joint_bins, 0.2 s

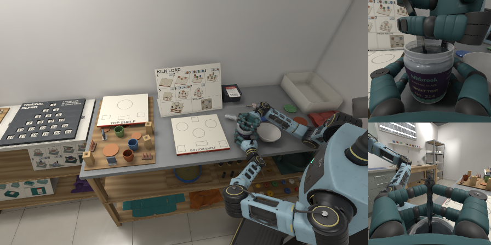R joints 2 29 6 99 -57 82 -169, 442 -175 147, 15 99 9, 99 -15 0, 7, tips 19 -11 109, 19 12 109, -19 6 106, -19 -5 105. L joints 61 6 -109 91 -45 -43 -157, 435 -224 52, 59 -80 -9, -80 -59 0, 77, tips 19 45 131, 19 -48 131, -19 -48 131, -19 45 131. Torso joints 689. Base. Camera 302 613 918, 38 -58 -72, -83 -56 2

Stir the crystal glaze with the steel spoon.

129 132 134 120 133 136 126 0 128 128 128 128 128 128 128 128 128 128 128 128 128 128 128 128 128 128 128 142 128 128 128 128 128 128 128 128 128 128 128 128 128 128 128 128
